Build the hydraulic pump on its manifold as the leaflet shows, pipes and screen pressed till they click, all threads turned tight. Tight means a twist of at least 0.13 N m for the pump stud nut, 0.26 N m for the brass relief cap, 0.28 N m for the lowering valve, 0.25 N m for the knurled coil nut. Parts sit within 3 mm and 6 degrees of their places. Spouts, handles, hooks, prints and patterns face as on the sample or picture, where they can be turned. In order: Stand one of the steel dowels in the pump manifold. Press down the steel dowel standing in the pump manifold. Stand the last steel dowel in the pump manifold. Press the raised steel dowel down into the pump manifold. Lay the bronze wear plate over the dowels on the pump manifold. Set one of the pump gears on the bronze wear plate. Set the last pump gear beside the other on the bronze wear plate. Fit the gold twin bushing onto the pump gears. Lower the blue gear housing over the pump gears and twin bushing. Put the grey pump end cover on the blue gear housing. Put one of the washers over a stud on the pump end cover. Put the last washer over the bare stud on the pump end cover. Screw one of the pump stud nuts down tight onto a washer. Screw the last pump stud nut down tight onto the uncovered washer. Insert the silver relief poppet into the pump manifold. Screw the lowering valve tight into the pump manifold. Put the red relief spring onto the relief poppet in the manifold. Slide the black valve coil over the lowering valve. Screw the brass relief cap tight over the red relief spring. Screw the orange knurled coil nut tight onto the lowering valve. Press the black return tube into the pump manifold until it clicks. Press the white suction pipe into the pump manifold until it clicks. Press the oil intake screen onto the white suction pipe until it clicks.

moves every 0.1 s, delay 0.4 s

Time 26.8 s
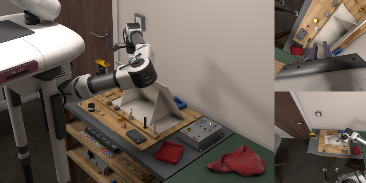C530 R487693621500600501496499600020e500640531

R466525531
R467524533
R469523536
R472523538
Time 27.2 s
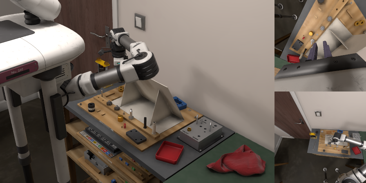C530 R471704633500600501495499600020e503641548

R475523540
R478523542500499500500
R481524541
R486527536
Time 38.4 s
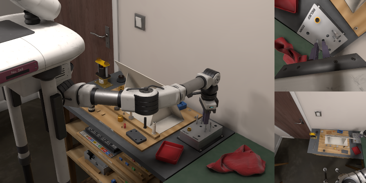C530 R575729577500600500492500600013e504666521

R499526500
R499529500
R500529500
R500526500
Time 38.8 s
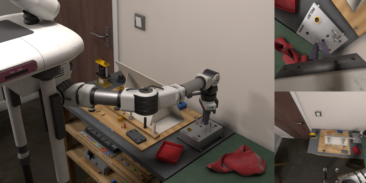C530 R575731577501600500492500600013e504667522

hold
hold
R499518501
R499509501
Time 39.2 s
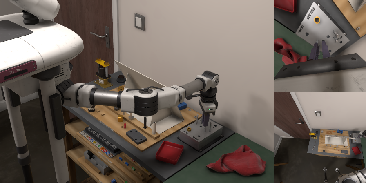C530 R575732577502600499492501600013e504668522

R498495503501501502500
R496481507501503501540
R489472518501505500540
R482474529501507500540
R477482538501509500540
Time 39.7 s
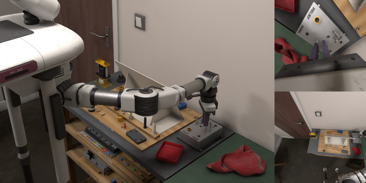C530 R575732577500600499492501600013e504667522

R474490543500509500540
R473494545500509500531
R473497545500509500500
R473500545500509500500
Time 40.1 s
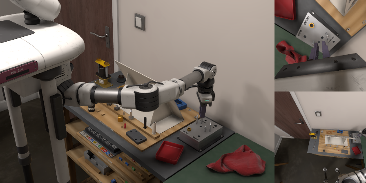C530 R569722587500600500501500600026e504661525

R473502545500509500500
R474503545500509500500
R474504544500509501500
R473504544501509501500
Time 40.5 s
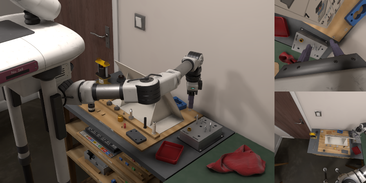C530 R558719607500600500515500599064e506659534

R473504544501509500500
R473504545500509500500
R474505545500509500500
R474506545500509500500
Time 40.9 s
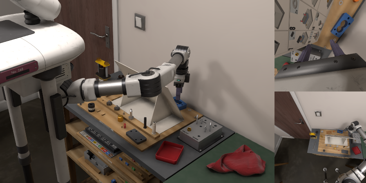C530 R546721627500600500529500596064e507659547

R473506544500509500500
R473507544500509500500
R474509544501509500500
R474511544501509500500
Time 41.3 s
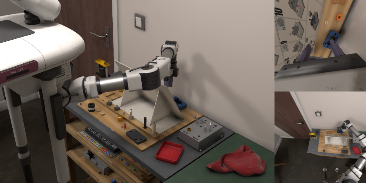C530 R534723647500600500542500591064e506660563

R475512543500509500500
R477515538500508500500
R481518531500507499500
R489517519500505499500
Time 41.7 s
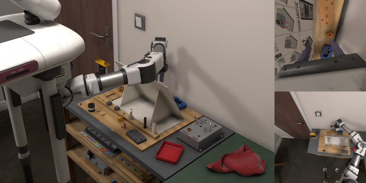C530 R523726666500600500554500584064e502663580

R495513509501503500500
R499508502
hold
hold
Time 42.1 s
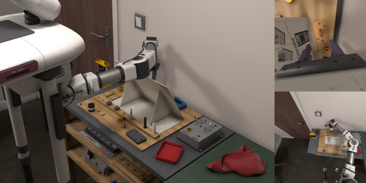C530 R514733682500600499564500577064e496667594

hold
Re500497501
Re498486503
R499500500e496478506
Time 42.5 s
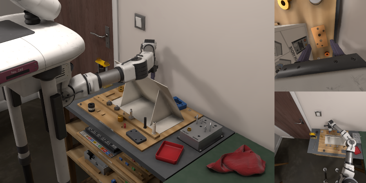C530 R513736683500600500565500576064e496668594

Re495478505
R500500500500500500500e493477506
Re492479507
Re491480508
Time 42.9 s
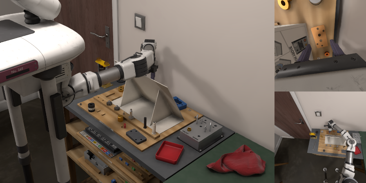C530 R513736683500600500565500576064e495663595

Re492484507
hold
hold
hold
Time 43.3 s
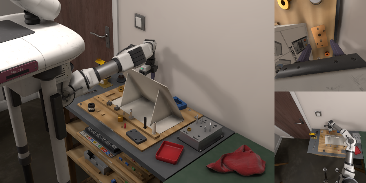C530 R513736683500600500565500576064e491653598

R500506500
R500513500
R500519500
R500522500500499500500
R500524500
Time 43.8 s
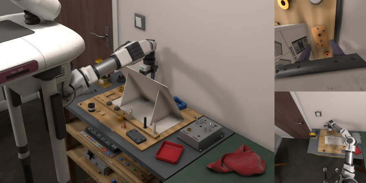C530 R513736683500600500565500576064e490652599

R500522500
R500516500
R500510500
hold
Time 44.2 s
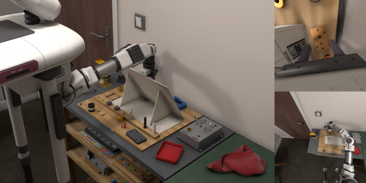C530 R513745683500600500564500577064e491657600

R500501500
hold
R500500500500500500460
R500500500500500500460
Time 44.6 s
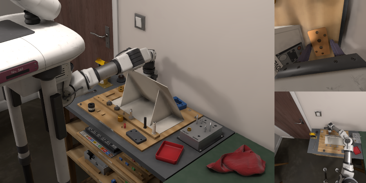C530 R513751683500600500564500577064e491660601

R500500500500500500460
hold
R500500501500500500460
R500500500500500500490
R500500500500500500490
R500500500500500500490
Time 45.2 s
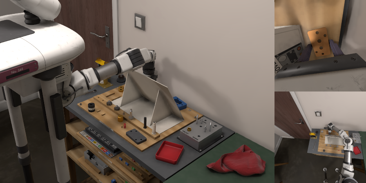C530 R513751683500600500564500577055e491660601

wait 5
R500494500
R502487498
R507478489500501500500
R512472478
R518471468500502500500
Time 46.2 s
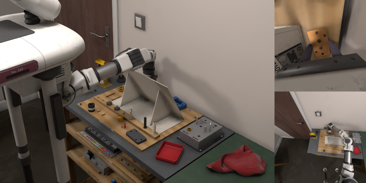C530 R513750683500600500564500577055e491660600

R521476461e516481461
R523480457499502500500e516486459
R524483456
R524485456500502500500e512491457
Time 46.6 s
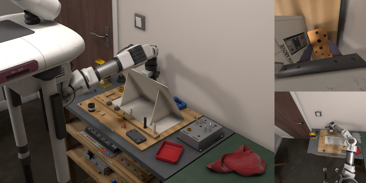C530 R518739674500600501565499576055e495651591

R524486455e511495457
R525485455500502501500e506491460
R524485455500502501500e505494461
R523484455500502500500e505499459
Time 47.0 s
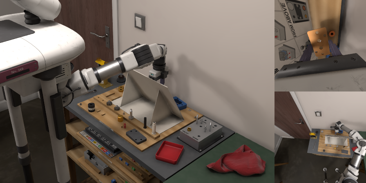C530 R528732655501600500567499574055e501645573

R523482456500502500500
R524481457499502500500
R524481457499502500500e499500466
R525483457500502500500e499504466
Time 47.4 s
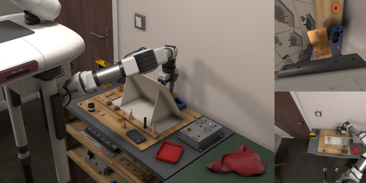C530 R539725635500600501570499572055e503643554

R527487456500502500500
R529494457
R531502459500502500500
R533509460
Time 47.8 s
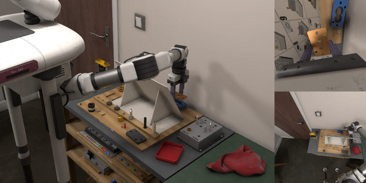C530 R549717616500600501572499570055e503642539

R533514461500502500500
R530516465499502499500
R526515470499502499500
R518512480
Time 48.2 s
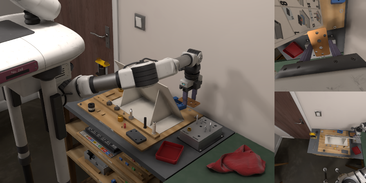C530 R562717597500600501574500568055e502645530

R511508488
R505504495
hold
hold
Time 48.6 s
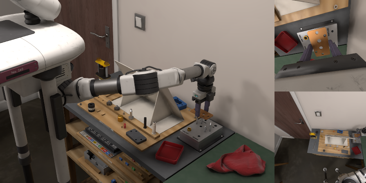C530 R573724584500600500575500566055e503651528

hold
hold
hold
hold
R500500500
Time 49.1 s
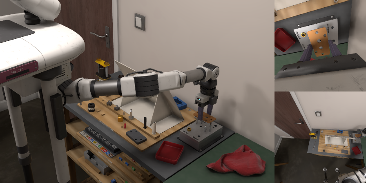C530 R575725583501600500575500566055e503652528

R500502500
R500504500
R500504500
R500504500
R500504500
R500505500
R500505500
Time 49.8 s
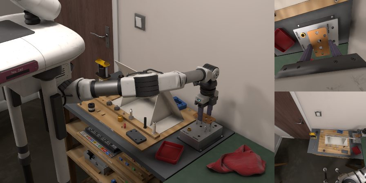C530 R575727583500600500575500566055e504653528

R500505500
R500505500
R500505500
R500504500
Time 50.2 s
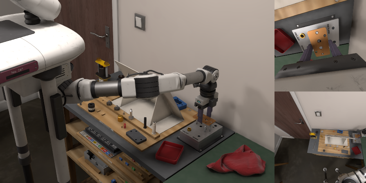C530 R575729583500600499575500566055e504654528

R500504500
R500505500
R500505500
R500505500
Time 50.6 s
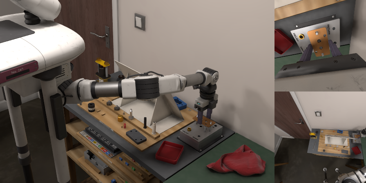C530 R575731583500600500575500566055e504655528

R500505500
R500504500
R500504500
R500505500
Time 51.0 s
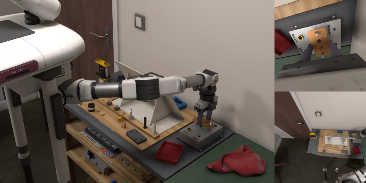C530 R575734583501600500575500566055e504657528

R500505500
R500505500
R500505500
R500504500
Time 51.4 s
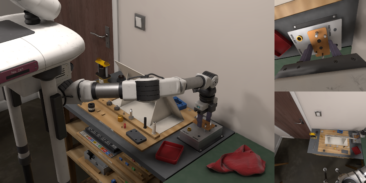C530 R575736583501600499575500566055e505658529

R500504500
R500505500
R500505500
R500504500
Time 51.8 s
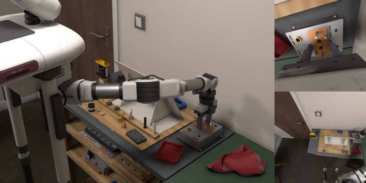C530 R575738583500600500575500566055e505659529

hold
R499501499
hold
R500501500
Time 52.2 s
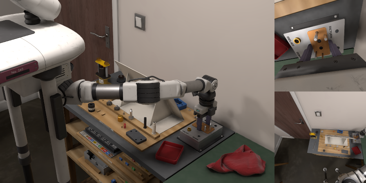C530 R575741583500600500575500566055e505660529

R500501500500500500500
R500501500500500500510
R500501500500500500507
hold
hold
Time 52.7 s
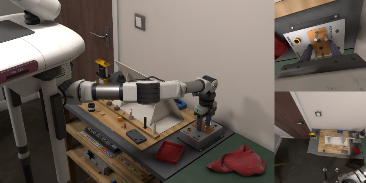C530 R575741583500600500575500566055e505660529

hold
hold
hold
hold
R500493500
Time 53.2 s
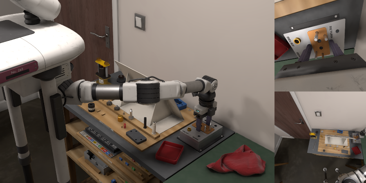C530 R575741583500600500575500566062e505660529

R497483499500500500462
R487470495
R476461491500501500500
R467460490500502500500e483463473
R461463490500502501500e480465472
R456468492500503501500e480480467
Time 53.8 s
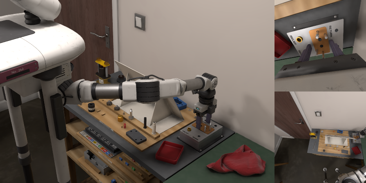C530 R572734582501600500575500566062e503655526

R453470494500503501500e481495464
R451474497500503501500e483502467
R449478501500503501500e485501473
R448483507500503501500e487497481
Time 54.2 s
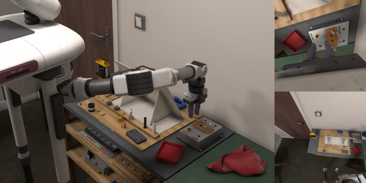C530 R556717578501600500578499563024e495642512

R447488512500503501500e492504486
R447495518500503501500e498505494
R449500523500503501500
R451505527
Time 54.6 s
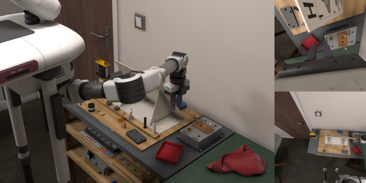C530 R534707579501600500580499560024e488641501

R453509530501502501500
R455512532501503500500
R457514534500503500500e521514528
R459515536500503501500e524518534
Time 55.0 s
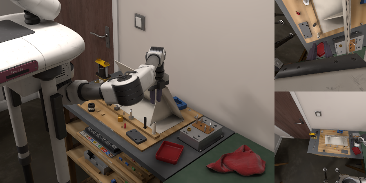C530 R512707588501600500582499557024e488641501

R462517537500503501500e521510540
R464519537500503500500e517502546
R465520539501503500500e515503549
R468522540501503500500e513507554
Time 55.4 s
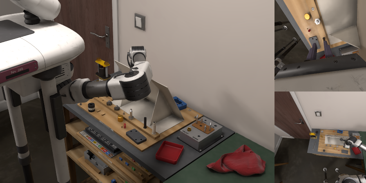C530 R493712604500600501585499553024e496644513

R472524540500503501500
R478527537500502501500
R483528531500502500500
R491523519
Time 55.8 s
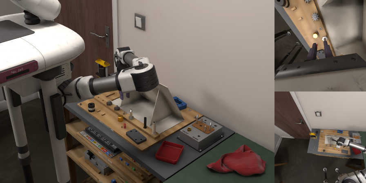C530 R478722621501600501587499549024e503646535

R497517508501501500500
R499508501
R500502500
hold
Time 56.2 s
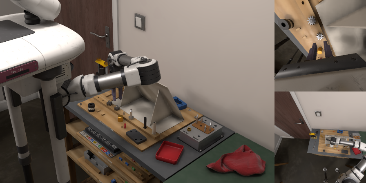C530 R470733634500600500589500546024e506652554

R500500500
hold
hold
hold
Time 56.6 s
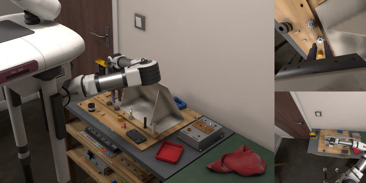C530 R470735635500600501589500546024e506653554

R500505499500498500500
R500510499500497500500
R500514500
R500517500500499500500
R500514500
R500509499
hold
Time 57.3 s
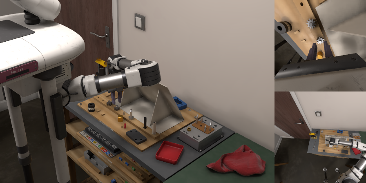C530 R470738634500600501588500548024e506655555

R500501500
R500500500500500500476
hold
hold
